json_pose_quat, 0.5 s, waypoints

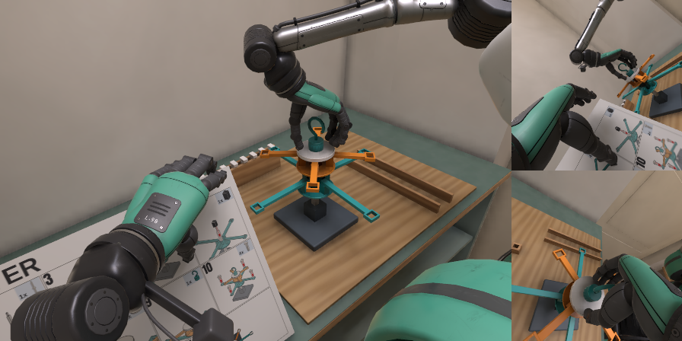R 490 -40 230, -1 0 -100, -33 -94 0, 50, tips 12 11 124, 21 76 125, 4 76 126, -13 76 121, -28 78 110. L 405 251 266, 54 -39 -74, -34 70 -62, 96, tips 15 12 123, 21 -106 124, 4 -106 125, -13 -107 122, -28 -104 102. Base. Camera 75 360 565, 70 -43 -57, -57 -82 -9
{"right": {"position": [0.490, -0.040, 0.230], "rotation": [0.001, -0.986, 0.168, 0.003], "gripper": 0.050, "thumb": [0.012, 0.011, 0.124], "index": [0.021, 0.076, 0.125], "middle": [0.004, 0.076, 0.126], "ring": [-0.013, 0.076, 0.121], "little": [-0.028, 0.078, 0.110]}, "left": {"position": [0.405, 0.251, 0.266], "rotation": [0.219, -0.261, 0.897, -0.283], "gripper": 0.096, "thumb": [0.015, 0.012, 0.123], "index": [0.021, -0.106, 0.124], "middle": [0.004, -0.106, 0.125], "ring": [-0.013, -0.107, 0.122], "little": [-0.028, -0.104, 0.102]}, "base": [0.000, 0.000, 0.000]}

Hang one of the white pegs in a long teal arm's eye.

{"right": {"position": [0.491, -0.040, 0.265], "rotation": [0.001, -0.993, 0.115, 0.005], "gripper": 0.045, "thumb": [0.015, 0.017, 0.125], "index": [0.021, 0.077, 0.125], "middle": [0.004, 0.077, 0.126], "ring": [-0.013, 0.077, 0.121], "little": [-0.028, 0.079, 0.110]}, "left": {"position": [0.406, 0.250, 0.266]}}
